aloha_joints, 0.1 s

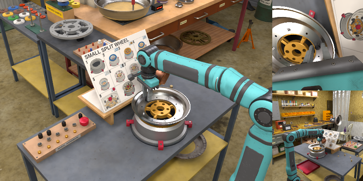R joints -17 -5 104 0 81 100, 579 158 107, 0 0 -100, 99 12 0, 27. Base. Camera -378 736 986, 70 -38 -60, -46 -89 2
[-0.296, -0.091, 1.814, -0.002, 1.418, 1.749, 0.24, 0.000, 0.000, 0.000]

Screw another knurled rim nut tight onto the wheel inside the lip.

[-0.333, -0.092, 1.753, -0.004, 1.473, 1.737, 0.24, 0.000, 0.000, 0.000]
